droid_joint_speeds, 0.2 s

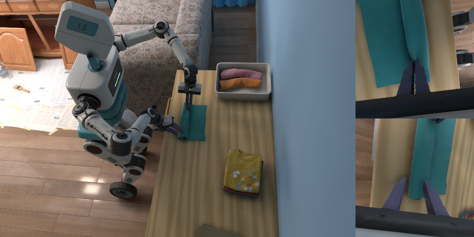R joints 102 40 -125 127 -136 53 14, 455 -105 33, 49 22 -84, 87 0 50, 42. L joints 100 22 -118 81 -62 62 -42, 493 69 32, -11 -22 -97, -99 0 11, 4. Torso joints 306. Base. Camera 760 -1084 1493, -17 58 -79, 98 14 -11

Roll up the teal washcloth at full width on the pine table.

[-0.06, 0.02, 0.04, -0.02, -0.02, 0.01, -0.04, 0.67, 0.00, 0.00, 0.00, 0.00, 0.00, 0.00, 0.00, 0.97, -0.001, 0.000, 0.000, 0.00]
